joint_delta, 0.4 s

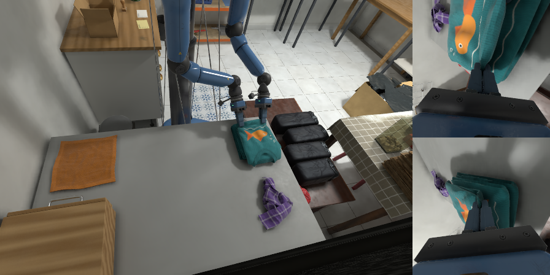R joints -54 -7 78 -49 -73 15, 385 -71 69, 63 -36 -68, -55 42 -73, 7. L joints -13 -8 78 44 -36 39, 462 36 68, 51 -54 -67, -60 34 -73, 7. Torso joints 840. Base. Camera 621 -790 900, -31 51 -81, 77 63 10

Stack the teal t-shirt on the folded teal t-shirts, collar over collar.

R494502493498498507498 L504497498511502487499 B500500500
